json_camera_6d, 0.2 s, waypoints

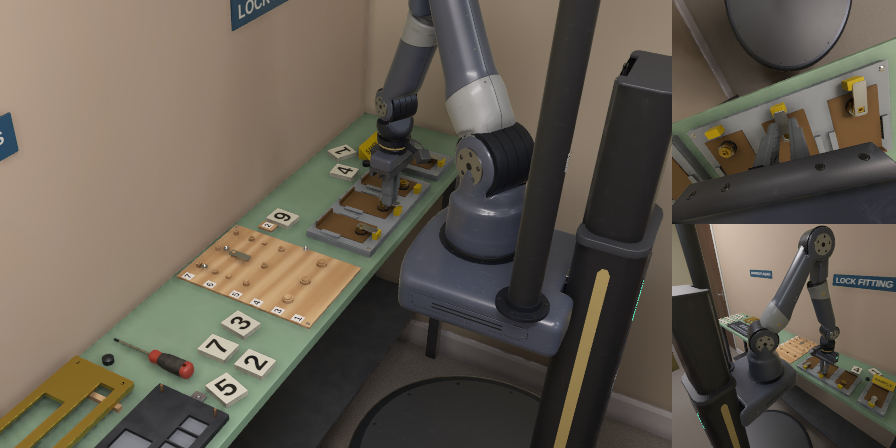R 115 -57 1790, -2 83 56, -53 46 -71, 15. Base. Camera 1008, 2 -82 -57
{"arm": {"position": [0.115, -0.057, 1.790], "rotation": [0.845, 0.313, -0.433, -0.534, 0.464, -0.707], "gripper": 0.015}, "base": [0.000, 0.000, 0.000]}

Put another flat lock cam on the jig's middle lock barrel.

{"arm": {"position": [0.113, -0.055, 1.790], "rotation": [0.844, 0.274, -0.461, -0.534, 0.505, -0.678], "gripper": 0.000}, "base": [0.000, 0.000, 0.000]}
